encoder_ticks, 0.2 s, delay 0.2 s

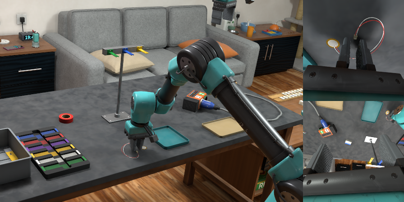R joints -23 14 81 -18 92 24, 532 -233 513, 0 0 -100, 0 100 0, 94. L joints -17 55 96 -33 35 12, 676 54 23, 7 -4 -100, 54 84 0, 16. Camera -107 1308 862, 46 -79 -40, -83 -54 11
1784,2208,2975,1839,3100,2318,94,1850,2672,3143,1674,2447,2187,16

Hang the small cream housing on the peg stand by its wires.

1784,2208,2975,1839,3100,2318,94,1853,2679,3142,1672,2440,2177,16
